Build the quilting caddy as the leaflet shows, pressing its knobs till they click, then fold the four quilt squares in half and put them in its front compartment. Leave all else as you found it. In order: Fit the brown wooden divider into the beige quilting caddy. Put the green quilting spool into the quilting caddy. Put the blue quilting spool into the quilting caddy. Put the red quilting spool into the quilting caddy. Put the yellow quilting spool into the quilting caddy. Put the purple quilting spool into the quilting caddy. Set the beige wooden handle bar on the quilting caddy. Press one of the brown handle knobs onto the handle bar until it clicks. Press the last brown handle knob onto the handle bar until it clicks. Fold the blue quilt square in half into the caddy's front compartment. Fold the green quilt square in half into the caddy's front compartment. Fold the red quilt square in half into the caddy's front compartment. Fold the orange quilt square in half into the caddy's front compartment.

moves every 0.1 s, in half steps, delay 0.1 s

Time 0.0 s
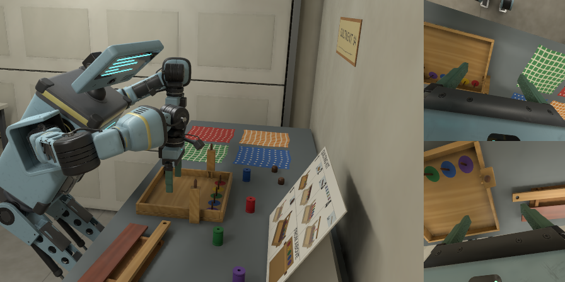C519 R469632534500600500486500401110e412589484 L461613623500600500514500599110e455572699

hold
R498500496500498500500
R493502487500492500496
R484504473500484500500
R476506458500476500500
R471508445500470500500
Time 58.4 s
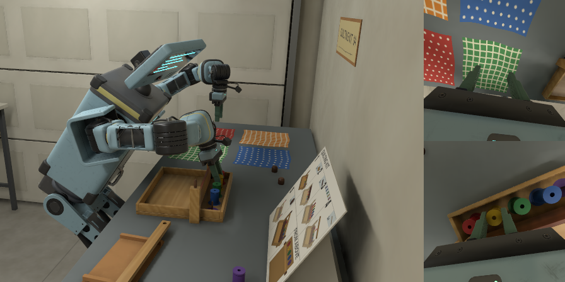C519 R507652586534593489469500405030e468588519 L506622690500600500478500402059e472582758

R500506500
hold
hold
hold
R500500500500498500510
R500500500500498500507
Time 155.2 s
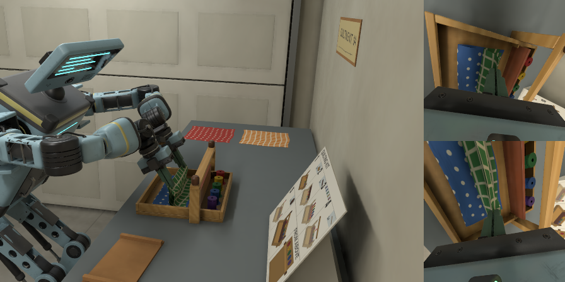C519 R464645556550587494586450489002e398594493 L470645599551586494585449489002e429595678

R478524504e497506494 L478524504e503558508
R478524504 L478526504e501562508
R478520504 L478522502e497558506
R474526504 L476526502e498556504
R476524504 L476524502e496552504
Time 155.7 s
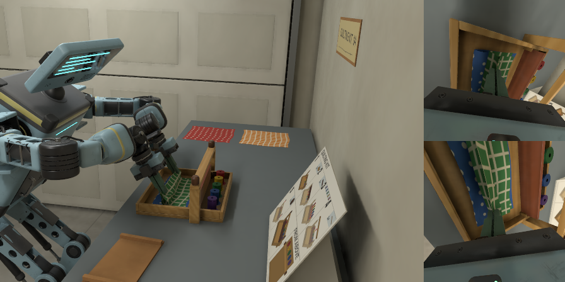C519 R458652557550587494586450489002e397597492 L464652600550586494586449490002e429608680

R480522502 L478522502e496544504
R486514501 L486514503e496530502
R490510501 L490510501e498520502
R496504502 L496506500
hold
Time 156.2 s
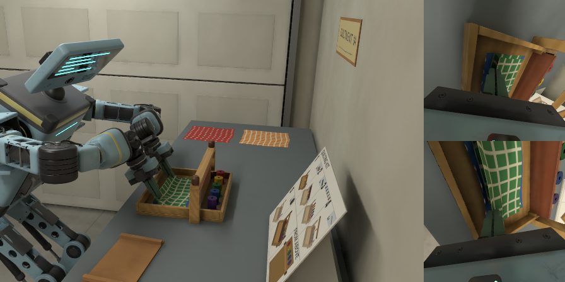C519 R454656558550587494586450489002e397599491 L460656600550586494585449490002e428618681

R500500500 L500500500
hold
hold
R500500500500500500514 L500500500500500500514
hold
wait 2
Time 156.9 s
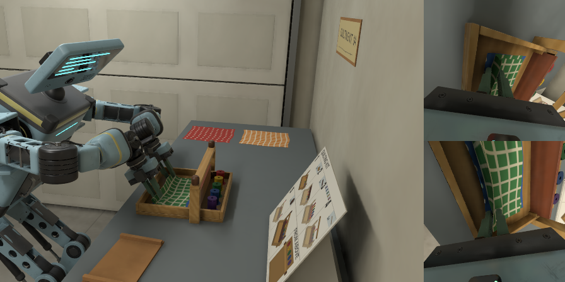C519 R454656558550587494586450489016e397599491 L460656600550586494586449490016e428618681

hold
hold
hold
R498496500 L498496500
R496492500500500500505 L494490501500500500505
R490482501 L490482501e500500500
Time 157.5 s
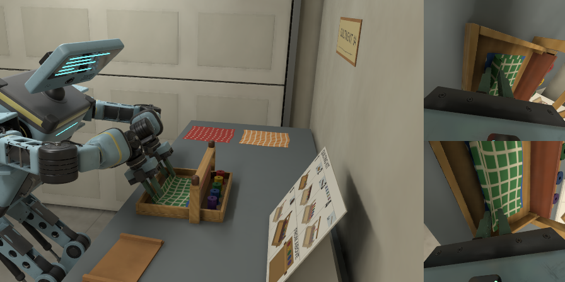C519 R454656558550587494586450489018e397599491 L459656600550586494585449490017e428618681

R488474503500500500505 L488476503500500500505e500502500
R490468505500500504500 L490470503500500504500
R497466510501500510508 L497466510501500508508
R515462517502500520500 L513460517502500518500
R528458527504500528507 L526458526504500528507
